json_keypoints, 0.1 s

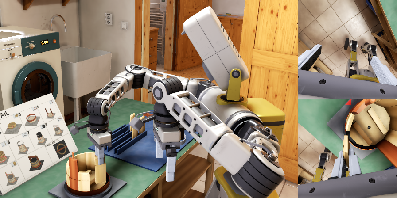R 486 -87 987, -1 -1 -100, 33 -94 0, 9. L 330 248 1151, 0 0 -100, 0 -100 0, 110. Base. Camera 537 1050 1638, -18 -92 -34, -98 19 2
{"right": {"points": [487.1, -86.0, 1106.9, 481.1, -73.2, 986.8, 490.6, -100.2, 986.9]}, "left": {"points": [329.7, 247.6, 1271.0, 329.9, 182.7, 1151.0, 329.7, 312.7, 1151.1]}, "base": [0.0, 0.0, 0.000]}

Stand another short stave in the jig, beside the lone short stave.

{"right": {"points": [498.6, -68.6, 1101.2, 495.3, -58.5, 981.2, 501.5, -77.5, 981.1]}, "left": {"points": [329.6, 247.4, 1270.8, 329.8, 182.3, 1150.8, 329.6, 312.3, 1150.7]}, "base": [-0.1, 0.0, 0.000]}
